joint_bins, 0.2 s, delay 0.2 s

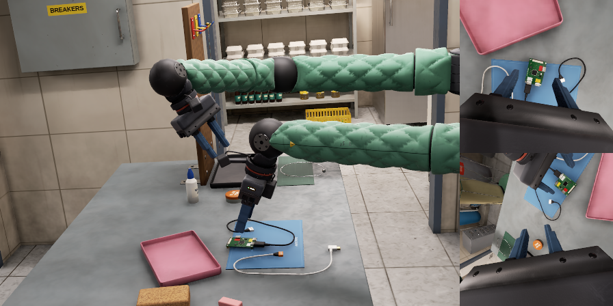R joints 92 62 -81 75 114 -115 -58, 779 -568 209, -36 33 -87, 91 -11 -41, 33. L joints 87 -14 -88 58 81 -71 13, 827 -451 67, 18 -29 -94, -86 -52 0, 69. Torso joints 594. Camera 1669 406 618, -66 -69 -31, -70 71 -8

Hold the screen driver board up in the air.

128 128 128 128 128 128 128 76 124 127 127 126 125 131 127 153 128
